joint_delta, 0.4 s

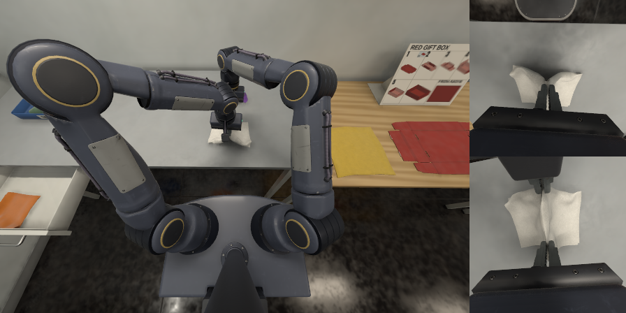R joints -22 58 8 59 -19 81 -141, 536 19 941, -17 2 -99, 8 100 0, 4. L joints -19 33 16 107 -40 51 55, 425 28 942, 17 -1 -99, 8 100 0, 4. Torso joints 494. Base. Head 0 63. Camera 37 0 1487, 45 0 -89, 0 -100 0

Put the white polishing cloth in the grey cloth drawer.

R475482493426533580603496 L564426549471556570302496 B500500500
